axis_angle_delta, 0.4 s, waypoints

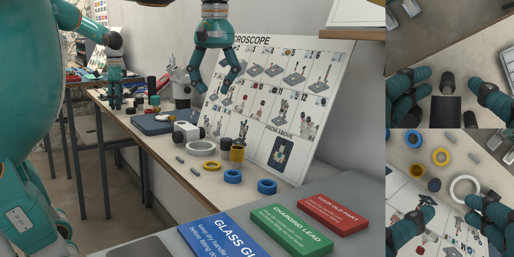R 420 -306 174, 0 -1 -100, -64 77 0, 34, tips 0 -26 145, 12 25 147, -12 25 147. L 352 263 22, 0 -1 -100, 51 86 -1, 41, tips 0 30 145, 12 -29 146, -12 -28 147. Base. Camera 34 -898 305, 46 83 -31, 87 -49 0

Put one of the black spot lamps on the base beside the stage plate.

right position: 0.0 0.0 -0.1; gripper: 3.4; thumb: 0.0 0.0 0.0; index: 0.0 0.0 0.0; middle: 0.0 0.1 0.0
left position: 0.1 -0.1 -0.1; rotation: -0.30 -0.24 0.92 0.2; gripper: 2.8; thumb: 0.0 -0.6 0.0; index: 0.0 0.6 0.0; middle: 0.0 0.8 0.0
